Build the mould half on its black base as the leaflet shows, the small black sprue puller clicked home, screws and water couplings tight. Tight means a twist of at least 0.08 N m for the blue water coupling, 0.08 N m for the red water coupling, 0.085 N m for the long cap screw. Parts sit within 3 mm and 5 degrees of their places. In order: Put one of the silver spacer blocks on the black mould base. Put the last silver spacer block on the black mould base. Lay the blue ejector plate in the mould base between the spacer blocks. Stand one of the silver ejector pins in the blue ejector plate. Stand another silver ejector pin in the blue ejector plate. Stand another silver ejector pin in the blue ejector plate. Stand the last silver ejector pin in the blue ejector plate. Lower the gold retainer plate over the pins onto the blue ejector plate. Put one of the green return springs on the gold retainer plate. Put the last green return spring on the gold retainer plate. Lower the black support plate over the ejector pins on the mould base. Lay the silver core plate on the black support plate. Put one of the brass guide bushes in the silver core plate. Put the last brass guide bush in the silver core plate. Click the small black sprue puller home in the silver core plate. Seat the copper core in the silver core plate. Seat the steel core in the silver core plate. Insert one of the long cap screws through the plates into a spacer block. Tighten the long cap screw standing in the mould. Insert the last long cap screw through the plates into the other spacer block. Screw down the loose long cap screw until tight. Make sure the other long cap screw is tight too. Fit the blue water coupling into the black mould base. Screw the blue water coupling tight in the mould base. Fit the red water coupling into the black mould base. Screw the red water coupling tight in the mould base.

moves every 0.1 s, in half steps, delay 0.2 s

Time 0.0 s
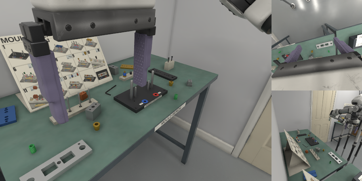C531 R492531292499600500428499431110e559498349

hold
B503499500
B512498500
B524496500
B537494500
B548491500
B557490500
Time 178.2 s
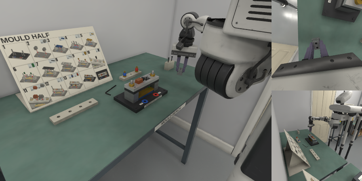C531 R555580435500600502408499539020e631532385

R406466460500530502500
R404468458500532502500
R404476456500532500500
R406484458500530500500
R415504463500520500500
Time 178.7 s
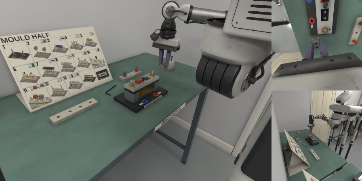C531 R533572425499600501420499560020e621524396

R433520471
R460528482
R483526492
R496516498500500502500
R500506500
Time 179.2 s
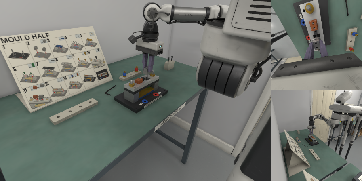C531 R516575417500600501427499569020e606520408

hold
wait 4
R500502502
R500504502498502500500
R500506500
R500510500
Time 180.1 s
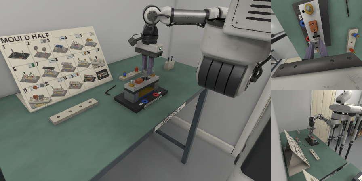C531 R516577417499600501427499569020e607521408

R500514498496500498500
R500514498492500497500
R498512500492500499500
R498510498494498499500
R500508498
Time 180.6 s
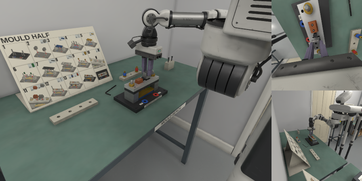C531 R516580417500600497428503569020e606523409

R500504500498500500500
R500504502
R499504506
R499504508
R499504508
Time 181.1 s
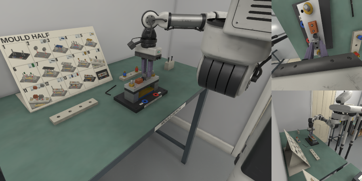C531 R515581417501600494428504569020e605524410

R502502504504500500500
R500502504508500501500
R500504500510502501500
R500504498510502501500
hold
